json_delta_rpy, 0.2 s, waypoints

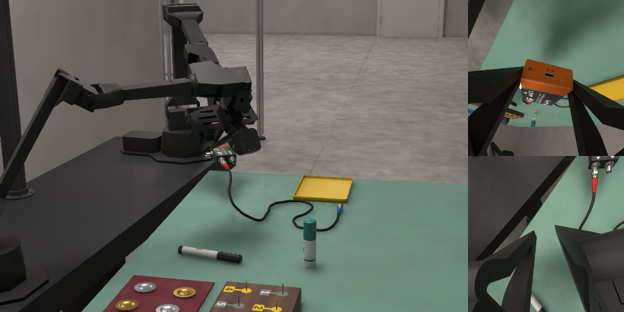R 368 -98 184, -50 35 -79, 60 80 -2, 24. L 302 140 111, 25 -37 -90, 81 59 -2, 50. Camera 970 -1599 628, -33 90 -28, 94 34 -2

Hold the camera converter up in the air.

{"right": {"position": {"x": 7.2, "y": 12.1, "z": -2.0}, "rotation": {"roll": 0.1, "pitch": -0.1, "yaw": 0.0}}, "left": {"position": {"x": 1.3, "y": -43.0, "z": 15.5}, "rotation": {"roll": 2.1, "pitch": 0.3, "yaw": 6.3}, "grip": 0.68}}
